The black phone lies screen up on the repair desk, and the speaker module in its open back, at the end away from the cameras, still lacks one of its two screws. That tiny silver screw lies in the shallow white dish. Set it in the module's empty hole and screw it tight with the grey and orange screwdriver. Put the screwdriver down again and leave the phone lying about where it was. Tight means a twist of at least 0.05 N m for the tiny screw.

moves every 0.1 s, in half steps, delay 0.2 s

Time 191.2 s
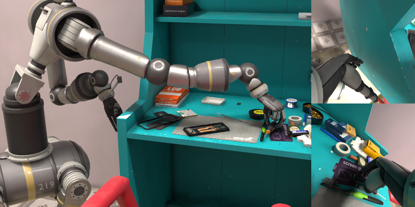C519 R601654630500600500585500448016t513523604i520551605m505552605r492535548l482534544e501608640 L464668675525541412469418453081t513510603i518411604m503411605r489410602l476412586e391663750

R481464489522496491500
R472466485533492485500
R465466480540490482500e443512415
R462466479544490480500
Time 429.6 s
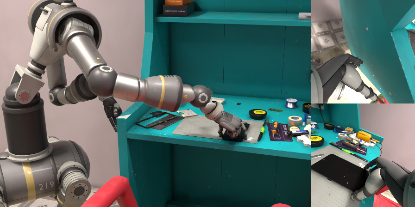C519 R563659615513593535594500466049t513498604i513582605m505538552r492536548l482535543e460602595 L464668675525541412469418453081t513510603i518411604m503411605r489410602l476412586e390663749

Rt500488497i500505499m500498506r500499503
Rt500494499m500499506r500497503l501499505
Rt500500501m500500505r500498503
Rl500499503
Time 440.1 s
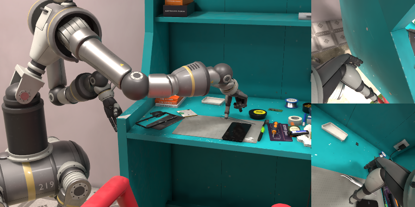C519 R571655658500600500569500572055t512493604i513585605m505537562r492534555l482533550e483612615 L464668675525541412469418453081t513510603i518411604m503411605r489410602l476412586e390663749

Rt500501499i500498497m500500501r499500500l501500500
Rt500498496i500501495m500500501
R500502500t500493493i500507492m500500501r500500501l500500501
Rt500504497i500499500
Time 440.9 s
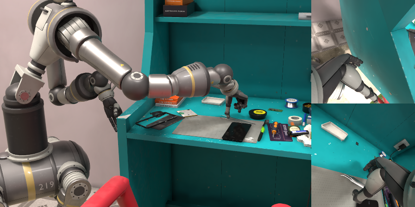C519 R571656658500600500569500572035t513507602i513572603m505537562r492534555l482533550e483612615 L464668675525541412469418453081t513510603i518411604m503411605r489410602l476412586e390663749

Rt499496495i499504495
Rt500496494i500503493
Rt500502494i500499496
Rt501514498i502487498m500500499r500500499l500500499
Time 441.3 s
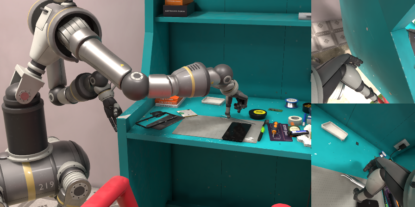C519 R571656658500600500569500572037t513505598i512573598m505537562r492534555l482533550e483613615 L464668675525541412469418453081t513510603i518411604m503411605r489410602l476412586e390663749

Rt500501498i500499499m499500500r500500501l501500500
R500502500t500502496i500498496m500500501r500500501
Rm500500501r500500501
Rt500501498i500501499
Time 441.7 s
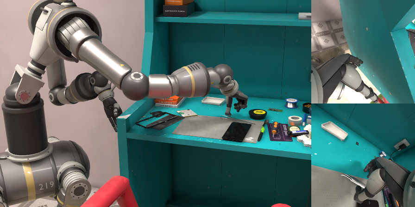C519 R571656658500600500569500572027t513512594i513567594m505537562r492534555l482533550e483613615 L464668675525541412469418453081t513510603i518411604m503411605r489410602l476412586e390663749

Rt500509498i501490497m500500498r500500498l500500499
Rt500500499i500499500m500500499r500500499l499500500
Rt500501500i500499500
Rt501500500i500501501m500500501r500500501l500500501
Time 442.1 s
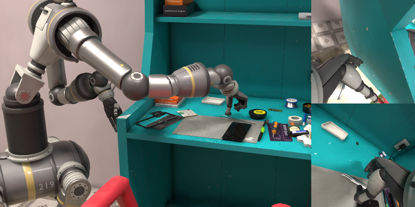C519 R571656658500600500569500572023t513514591i513564591m505537562r492534555l482533550e483613615 L464668675525541412469418453081t513510603i518411604m503411605r489410602l476412586e390663749

R500502500t500504500i501493499m501500500r500501500l501500500
Rt500500499i500499500m500500501r500500501
Rt500502500i500499500
R500502500t500502500i500498500m499500500r500499500
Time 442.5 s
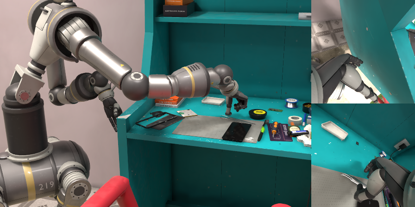C519 R571656658500600500569500572021t513515590i514561591m506537562r492534555l482533550e483613615 L464668675525541412469418453081t513510603i518411604m503411605r489410602l476412586e390663749

R500504500t500499500i500499500r500501500
R500506500t500501500i500499500r500501500
Rt501503499i501497499
R500504500t501511498i501490497m501500498r500500498l500500498
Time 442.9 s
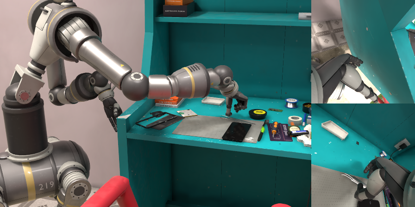C519 R571657658500600500569500572020t513516590i514561591m505537562r492534555l482533550e483613615 L464668675525541412469418453081t513510603i518411604m503411605r489410602l476412586e390663749

R500504500t500501500i500498500m501500500r500499500l500500501
R500506500t500500501i500500501l500500501
R500506500t500502500i500498500m500500499r500500499l500500499
Rt500499501i500501501m500500501r500500501l500500501
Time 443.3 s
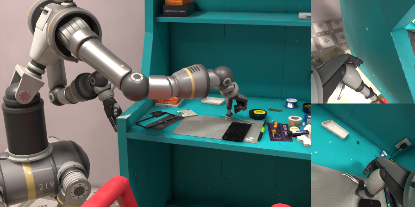C519 R571658658500600500569500572014t514520590i514557591m506537562r492533555l482533550e483613616 L464668675525541412469418453081t513510603i518411604m503411605r489410602l476412586e390663749

R500504500t501502500i500500501l500500501
R500504500i500501501r500500501l500500501
R501506502
Rt500501500
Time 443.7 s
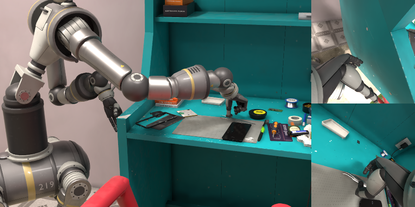C519 R571659658500600500569500572013t514521590i514557592m506537562r492533556l482533551e483614616 L464668675525541412469418453081t513510603i518411604m503411605r489410602l476412586e390663749

hold
hold
R504500494500496500500
R510500488498490501500
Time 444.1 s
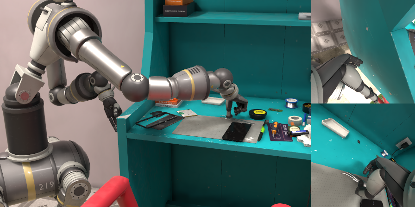C519 R571660658500600500569500572011t514523590i515556592m506537563r492534556l482533550e483614616 L464668675525541412469418453081t513510603i518411604m503411605r489410602l476412586e390663749

R519502484498484501500
R522504482496482502500
R517506485498486501500
R511508490498490501500
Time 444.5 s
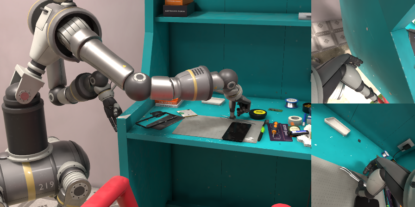C519 R574660655499600499563501578011t514523590i515556592m506537563r492534556l482533550e485614619 L464668675525541412469418453081t513510603i518411604m503411605r489410602l476412586e390663749

R504510495
R502508499
hold
hold
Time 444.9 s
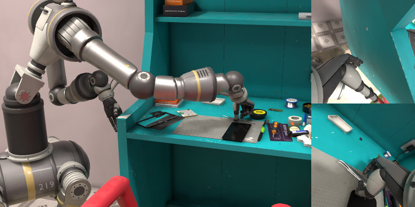C519 R576662653498600498558503581011t514523590i515556592m506537563r492534556l482533550e489614623 L464668675525541412469418453081t513510603i518411604m503411605r489410602l476412586e390663749

hold
R500502500
R500504500
R500504500
R500506500
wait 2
Rt500503500i500497500
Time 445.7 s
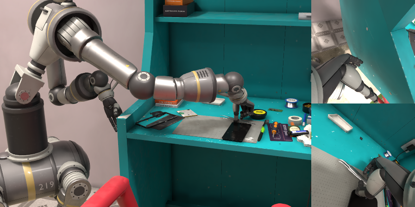C519 R576662653498600498558503581011t514523590i515556592m506537563r492534556l482533550e489615623 L463668675525541412469418453081t513510603i518411604m503411605r489410602l476412586e390663749

Rt500504500i500495500
hold
Rt500503500i500495500
Rt500503500i500495500
Ri500495500
Rt500503500i501495500
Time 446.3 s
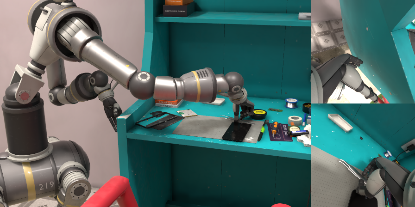C519 R576662653498600497558503581005t514526590i515551592m506537563r492534556l482533550e489615623 L463668675525541412469418453081t513510603i518411604m503411605r489410602l476412586e390663749

Rt500503500i501495500
Rt500499500i500499500
Rt500502499i500498498m500500499r500500499l500500499
Rt501503498i501496497m500500497r500500497l500500498
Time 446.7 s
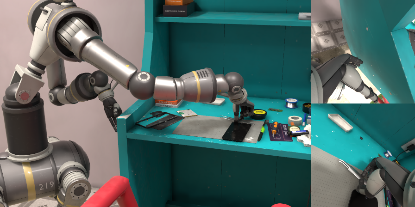C519 R576662653498600498558503581001t514527591i516546592m506537563r492534556l482533550e489615623 L463668675525541412469418453081t513510603i518411604m503411605r489410602l476412586e390663749

Rl501500498
Rt501504498m500500497l501500498
Ri500496499m500500497r500500498l501500498
Rr500500498l500500498
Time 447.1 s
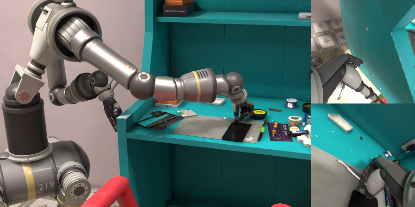C519 R576662653498600498558503581000t515529590i516545591m506537560r492534553l482533548e489615623 L464668675525541412469418453081t513510603i518411604m503411605r489410602l476412586e390663749

Rt500504499m500500497r500500498l500500498
Rr500500498l500500498
R500500500
R500496500m500500498r500501498l500501499
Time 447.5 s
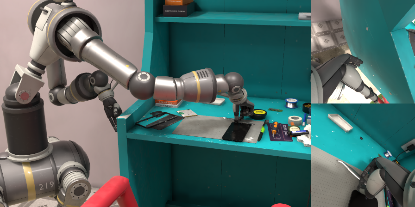C519 R576662653498600498558503581000t515529590i516544591m506537557r492533551l482533546e489615623 L464668675525541412469418453081t513510603i518411604m503411605r489410602l476412586e390663749

R500490500
R500484500
R499478498
R501476497m500501500r499501499l500501499
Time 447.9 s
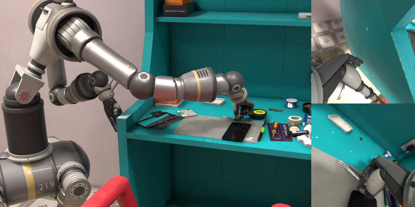C519 R576661653498600498558503581000t514529590i516545592m506537555r492534549l482534545e489615623 L464668675525541412469418453081t513510603i518411604m503411605r489410602l476412586e390663749

R500482500t501505498i501495497
R501492502
hold
R500500500
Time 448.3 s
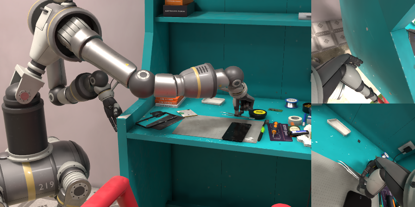C519 R576657653498600498558503581000t515529590i516545592m506538554r491535548l482535544e489613622 L464668675525541412469418453081t513510603i518411604m503411605r489410602l476412586e390663749

hold
R495500496500502500500
R490500489500506500500
R478502480500512500500
R465500471500518500500
